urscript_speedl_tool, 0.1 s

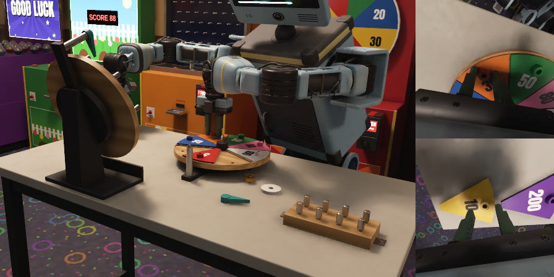R -333 411 1625, 0 100 1, -40 1 -92, 40. L 31 402 1419, 0 100 -1, 87 0 -48, 30. Base. Camera 1304, 1 29 96, 100 -3 0

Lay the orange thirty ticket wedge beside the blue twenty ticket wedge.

speedl(in_tool([-0.002, 0.004, 0.069, 0.00, 0.00, 0.00]), a=5) # right
rq_move(163) # right
speedl(in_tool([0.000, 0.001, -0.012, 0.00, 0.00, 0.00]), a=5) # left
rq_move(173) # left
set_base([0.000, 0.000, 0.00])
